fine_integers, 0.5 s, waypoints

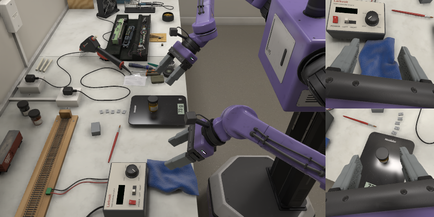R 494 -21 159, 66 34 -67, 45 -89 0, 71. L 471 308 130, 74 -9 -67, -13 -99 0, 72. Camera 493 819 742, 1 -75 -66, -100 -1 0
49382,-2069,15903,-26304,-6295,-11722,7051,47053,30842,12951,28193,-1869,12571,7238

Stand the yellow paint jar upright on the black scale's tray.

49173,-2183,16598,-26323,-6305,-11696,7051,47064,30837,12946,28183,-1889,12586,7238
